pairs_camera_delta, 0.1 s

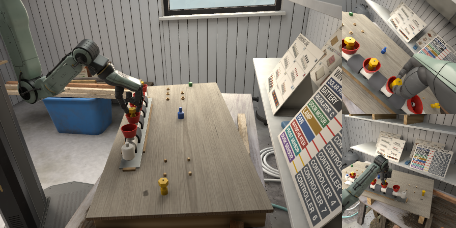R -147 -20 995, 6 89 44, 99 -12 10, 9, tips 19 36 148, 21 75 150, 8 54 76, -14 52 67. Base. Camera 1264, -7 -90 -44

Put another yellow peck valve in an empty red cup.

position x=+0 y=+1 z=+1 rotation rx=+0.6 ry=+8.5 rz=+4.2 grip=-9 thumb thumb_x=+2 thumb_y=+12 thumb_z=-3 index index_x=+2 index_y=-11 index_z=-3 middle middle_x=+0 middle_y=+0 middle_z=+1 ring ring_x=+0 ring_y=+0 ring_z=+0 | base forward=+0 left=+0 turn_left=+0.0
